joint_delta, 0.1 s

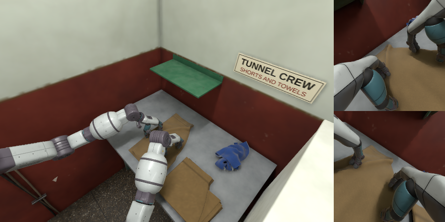R joints 63 8 -28 84 5 -82 32, 873 -59 33, 0 2 -100, 99 -10 0, 77, tips 22 10 153, 30 106 154, 5 107 154. L joints 67 20 -30 80 34 -71 9, 887 123 30, -2 -6 -100, -95 30 0, 77, tips 21 -9 153, 30 -106 155, 6 -107 154. Torso joints 459. Base. Camera 364 -480 952, 55 50 -67, 68 -74 0

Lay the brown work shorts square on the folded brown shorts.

R504512481494515511514499t500501500i500500500m500499500 L498498498495494505503501t500500500i500500500m501500500 B500500500
